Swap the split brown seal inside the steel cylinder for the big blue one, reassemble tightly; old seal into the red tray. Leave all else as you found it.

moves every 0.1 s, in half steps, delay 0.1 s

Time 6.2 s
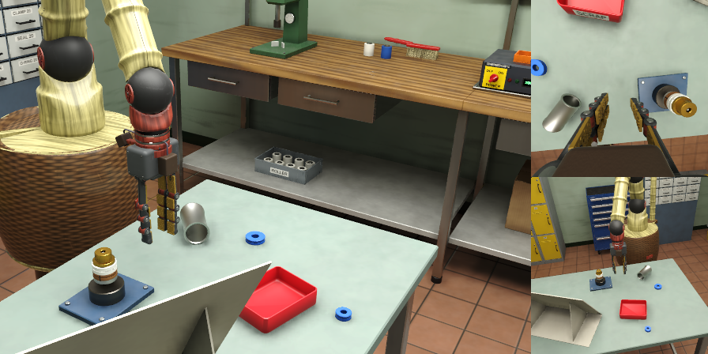C525 R452650514500600500443499418044e413503573

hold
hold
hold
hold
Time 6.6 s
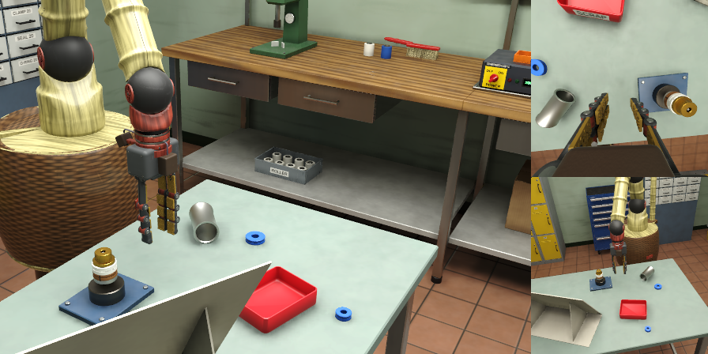C525 R452650514500600500443499418044e413503573

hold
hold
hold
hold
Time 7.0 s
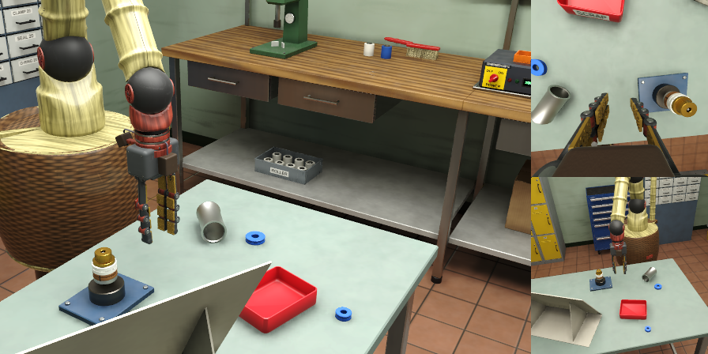C525 R452650514500600500443499418044e413503573

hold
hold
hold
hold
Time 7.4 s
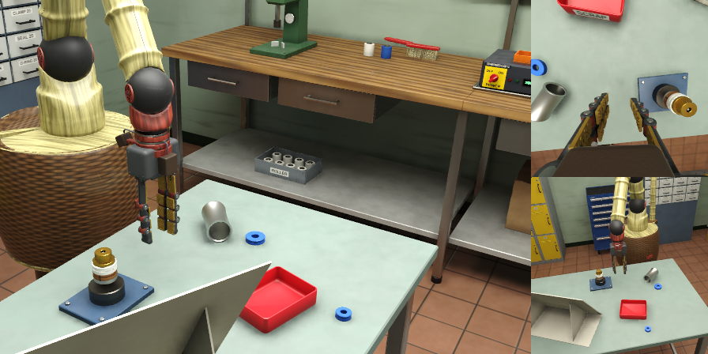C525 R452650514500600500443499418044e413503573

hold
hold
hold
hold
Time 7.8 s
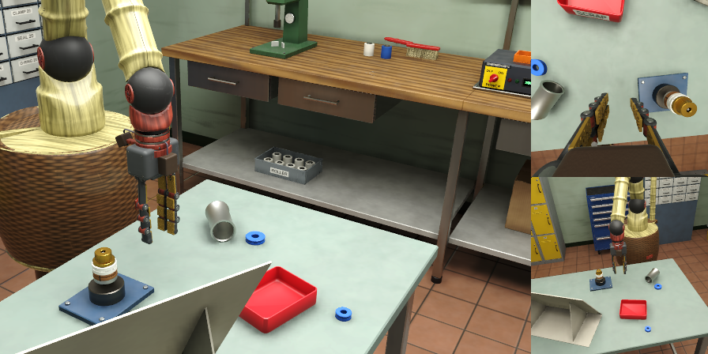C525 R452650514500600500443499418044e413503573

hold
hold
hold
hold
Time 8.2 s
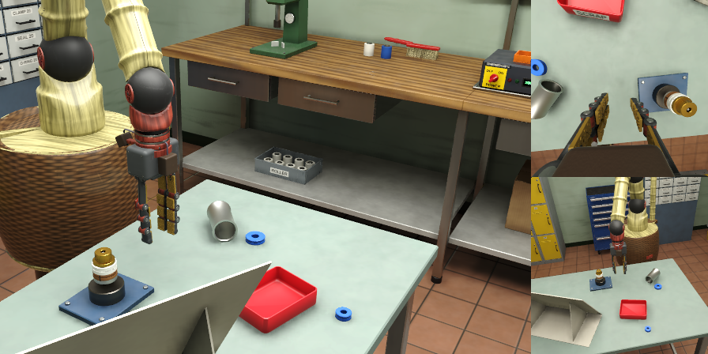C525 R452650514500600500443499418044e413503573

hold
R510494525490510493540
R523490548481522487500
R531488572477528482500
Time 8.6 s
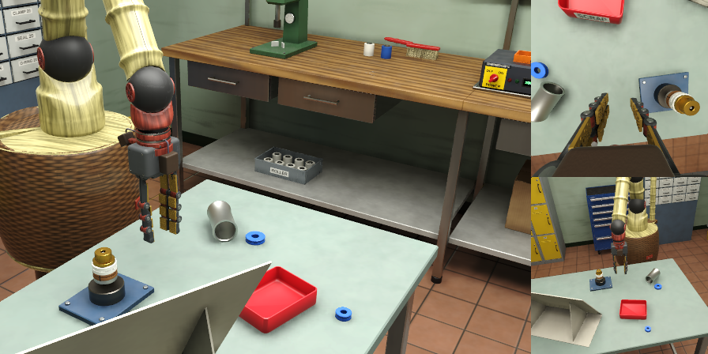C525 R454650516502600496439498420044e412502575

R533488582477528482500
R531492578479524485500
R529494570481522487500
R528496566483522487500
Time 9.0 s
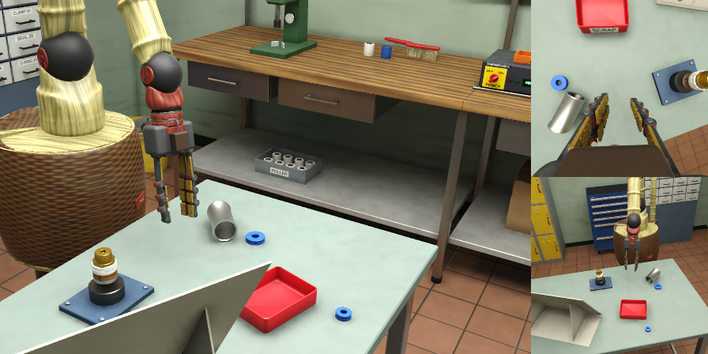C525 R460648531510597478425493434044e409497590

R526496568483522485500
R524496570483522485500
R524500570483522485500
R525504570483522485500e477534547
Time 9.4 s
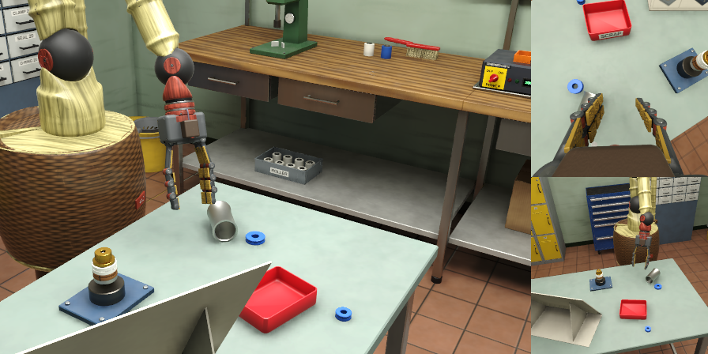C525 R467648547515591461414492449075e400504609

R527508572483524485500
R531514576481526485500
R531522576479528483500
R531532576479528481500e533554522
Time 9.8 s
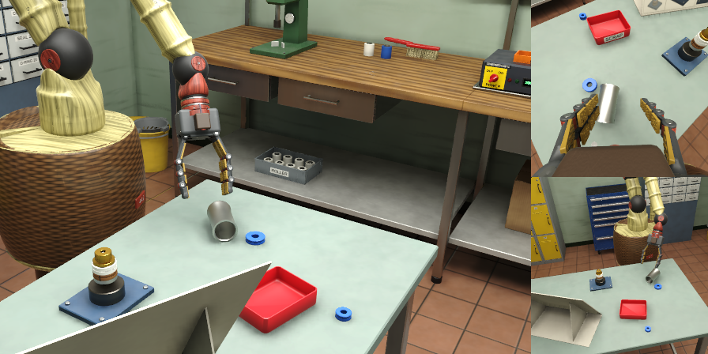C525 R472651560515584447407494464084e397511615

R528536560483522485500
R522538537489514489500e561530510
R513524517494508494500e546516505
R502510506e524504502
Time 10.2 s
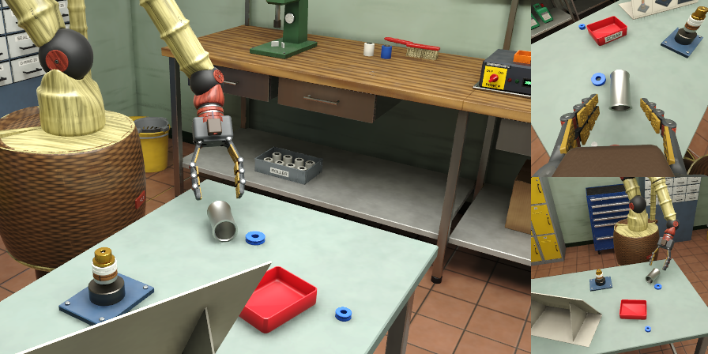C525 R478658571514575435403499478084e405521619

R496500500e506502498
Re500500498
hold
hold
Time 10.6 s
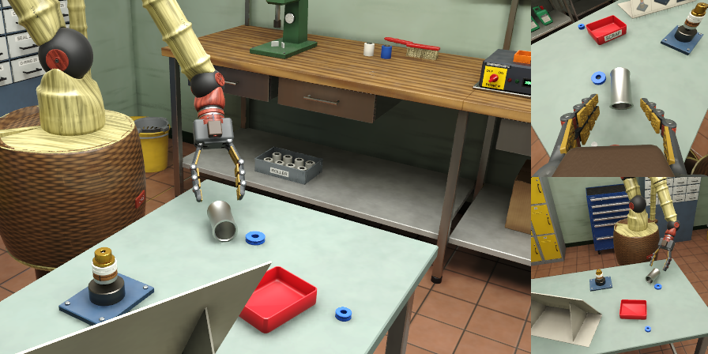C525 R478659571514575435402500478084e408521619

hold
R498500496
hold
R498498496
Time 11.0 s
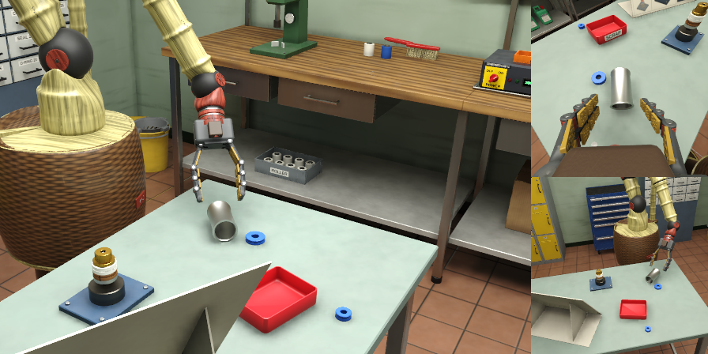C525 R478659571514575435402500478084e408521619

hold
hold
R499516480
R500534462
R501540456
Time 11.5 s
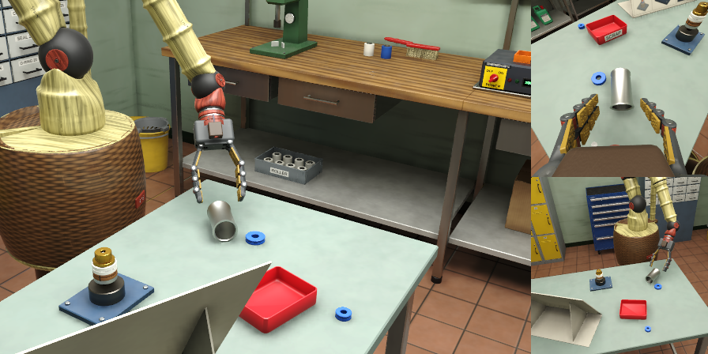C525 R478660570514575436402500478084e409522619

R502530464500500498460
R499518478
R497508488
hold
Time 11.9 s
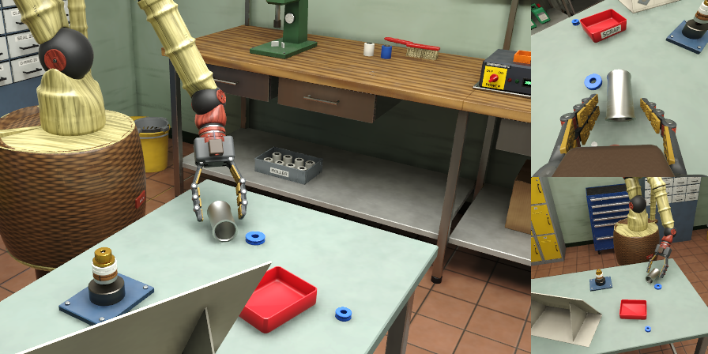C525 R479668562514575436402500479084e413527616

R498498498
hold
hold
hold
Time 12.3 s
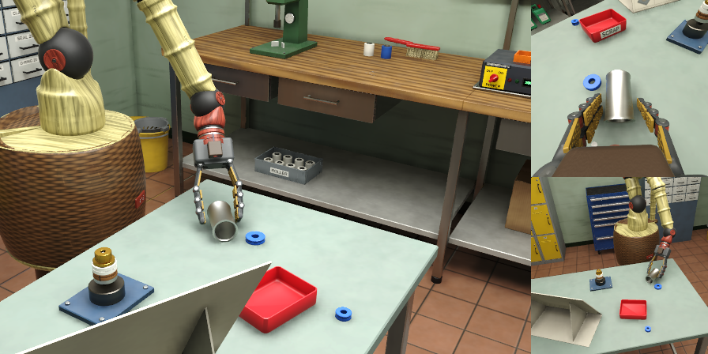C525 R479668562514575436402500478062e413528616

hold
hold
hold
hold
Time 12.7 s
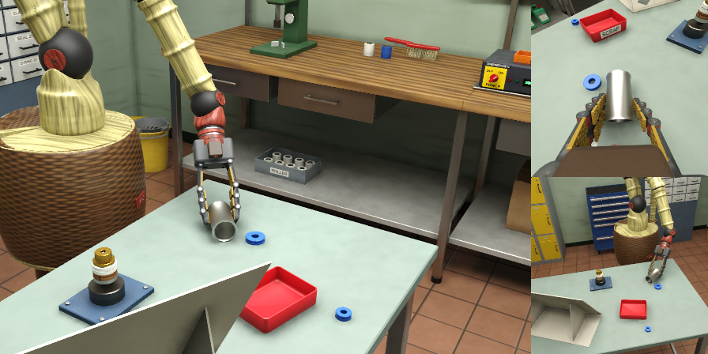C525 R479668562514575436402500478053e413528615

hold
R496496500
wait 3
R498482498502500500500
R496468494508500503500
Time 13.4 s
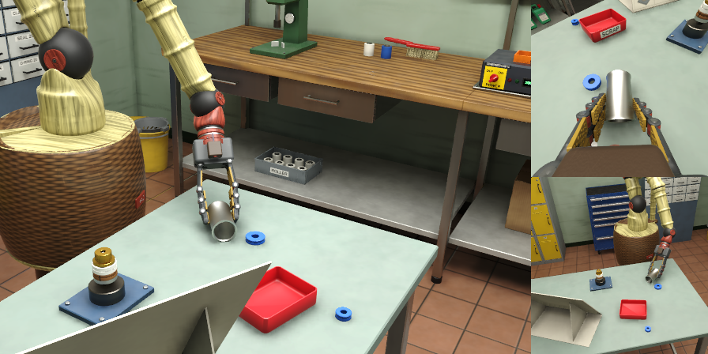C525 R479668562514575436402500478053e412528616

R493454484520500505500
R486452475532502508500
R484456465536502508500
R485462461538500508500
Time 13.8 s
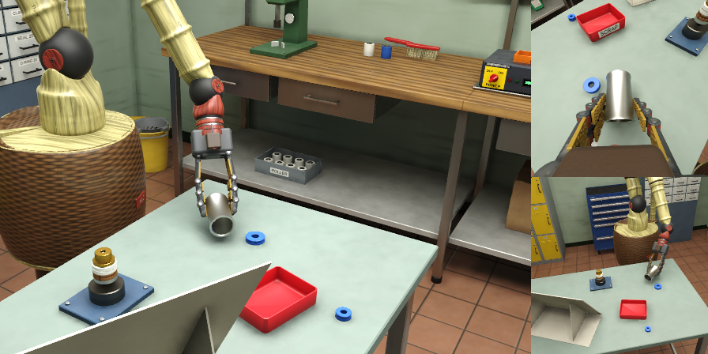C525 R477661560512584447402500478053e410518613

R485470459536500508500
R485472457534500508500
R481478457534500508500
R481480457532500508500
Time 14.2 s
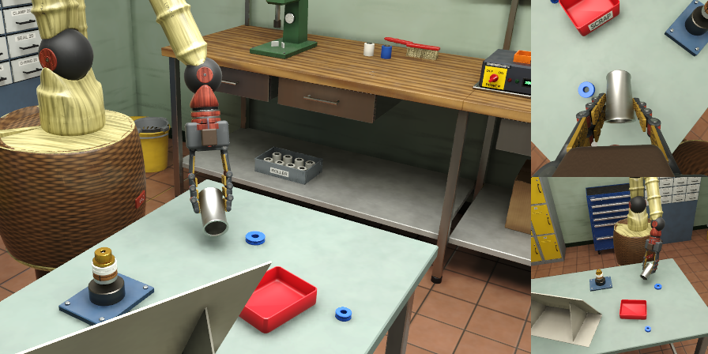C525 R474656552507595470402500478053e416504602

R481482457534502508500
R481484457536500508500
R481486455538500508500
R479488455538500508500
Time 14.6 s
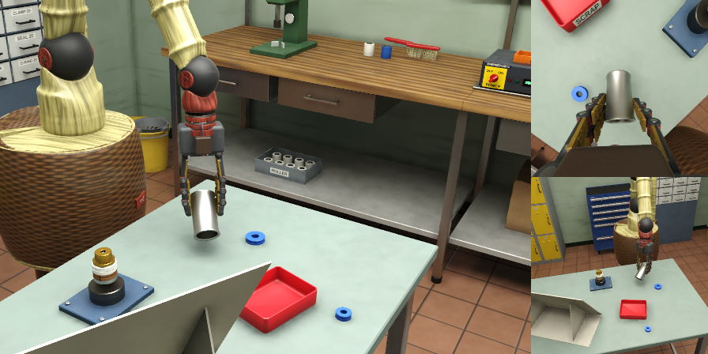C525 R470652542501600499402500478053e421501584

R481488455538500508500
R481490455536500508500
R479492455536500508500
R479494455538500508500
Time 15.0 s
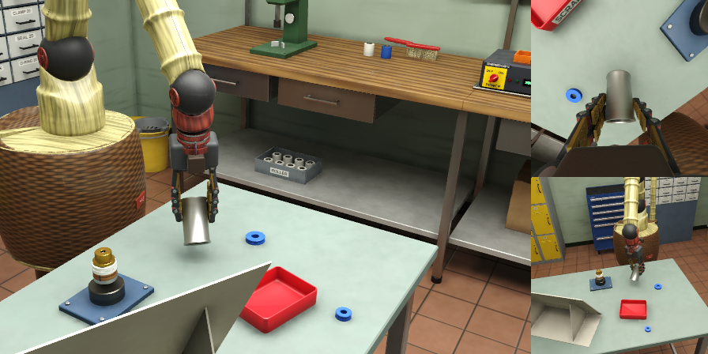C525 R467651532495596526402500479053e424509568

R479498455538500508500
R481502455538500508500
R481506459536500508500
R481512459536500508500
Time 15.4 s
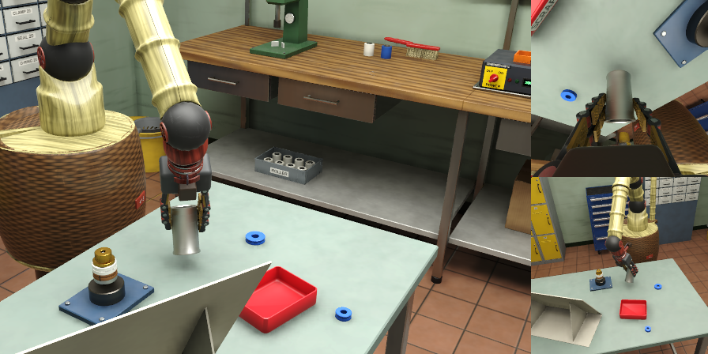C525 R463652522489585552402501479053e427524550

R482516469536500508500
R489518483536500508500
R494512496528500506500
Re516534465
